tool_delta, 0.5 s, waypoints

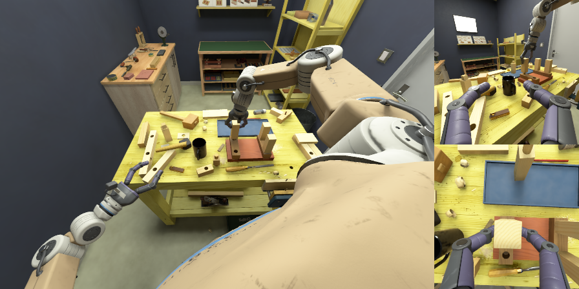R 98 516 593, -2 94 34, 100 1 4, 31, tips 0 -23 145, 0 25 146. L -247 473 300, 53 0 85, 85 0 -53, 60, tips 0 38 146, 0 -38 146. Base. Head -40 48. Camera 1574, 0 74 67, 100 0 0

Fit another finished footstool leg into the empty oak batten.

R496500508500499500485t500526488i500462482 L500500500500500500501t500500500i500500500 B500500500 E500500
